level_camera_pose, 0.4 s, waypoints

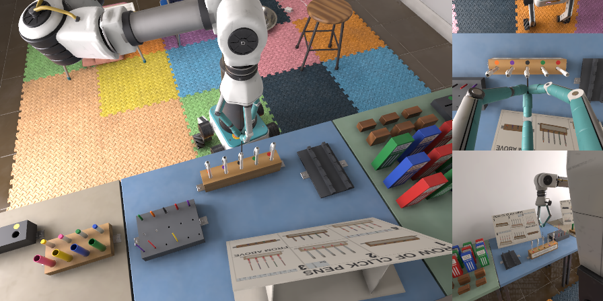R 15 565 407, 1 100 0, 97 -1 -23, 0, tips 0 -6 199, 6 4 200, -6 3 199. Camera 1556, -4 84 54, 100 4 0
R504641352501600500597499477000t500500500i500500500m500500500

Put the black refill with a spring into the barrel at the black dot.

R504646352500600500597500477000t500502500i498498499m503498499
